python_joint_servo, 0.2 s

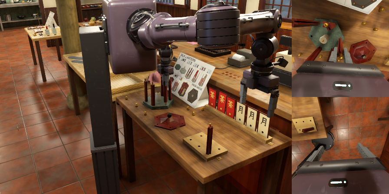R joints 123 72 -124 114 -84 8 115, 411 -351 399, 0 0 -100, 25 -97 0, 110. L joints 84 85 -124 95 -50 -3 -59, 333 492 174, 0 -1 -100, 38 -93 1, 19. Torso joints 938. Base. Camera -123 -1087 826, 18 89 -41, 98 -22 -4
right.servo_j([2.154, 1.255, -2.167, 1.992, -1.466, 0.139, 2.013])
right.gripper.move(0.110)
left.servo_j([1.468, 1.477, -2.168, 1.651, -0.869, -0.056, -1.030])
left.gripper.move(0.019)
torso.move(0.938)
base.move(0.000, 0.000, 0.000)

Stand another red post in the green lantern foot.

left.servo_j([1.455, 1.466, -2.173, 1.645, -0.852, -0.055, -1.025])
left.gripper.move(0.009)
